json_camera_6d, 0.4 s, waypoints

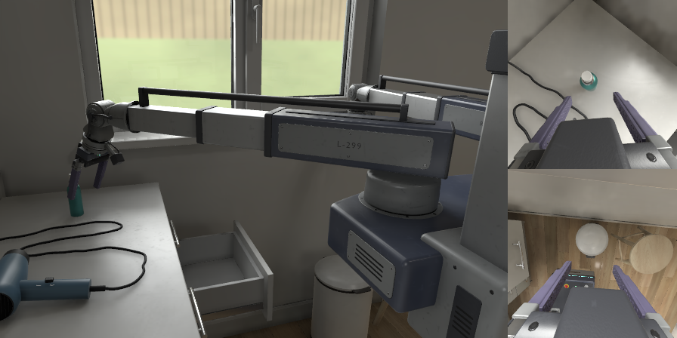R 382 -53 1485, -1 95 31, 95 -9 30, 80. L -466 56 1066, -38 81 44, 39 -29 87, 80. Camera 793, 1 -95 -32
{"right": {"position": [0.382, -0.053, 1.485], "rotation": [-0.315, -0.301, 0.900, 0.949, -0.091, 0.302], "gripper": 0.080}, "left": {"position": [-0.466, 0.056, 1.066], "rotation": [-0.836, -0.506, 0.211, 0.394, -0.288, 0.873], "gripper": 0.080}}

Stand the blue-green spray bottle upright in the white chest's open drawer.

{"right": {"position": [0.381, -0.017, 1.497], "rotation": [-0.315, -0.301, 0.900, 0.949, -0.090, 0.302], "gripper": 0.080}, "left": {"position": [-0.466, 0.090, 1.077], "rotation": [-0.829, -0.522, 0.203, 0.394, -0.287, 0.873], "gripper": 0.080}}
